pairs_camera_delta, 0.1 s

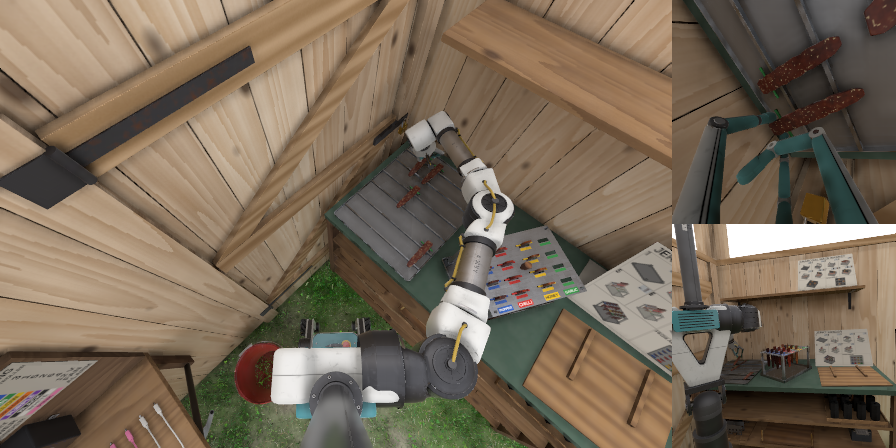R 385 -286 1204, 39 1 92, -91 -18 38, 45, tips 0 -20 200, -38 -22 122, -19 11 200. Base. Camera 1033, 0 -41 -91

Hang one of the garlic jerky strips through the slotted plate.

position x=-16 y=-6 z=-58 rotation rx=+0.4 ry=-0.6 rz=-2.5 grip=-15 thumb thumb_x=+0 thumb_y=+2 thumb_z=+0 index index_x=+0 index_y=+0 index_z=+0 middle middle_x=+2 middle_y=-4 middle_z=-1 | base forward=+0 left=+0 turn_left=+0.0
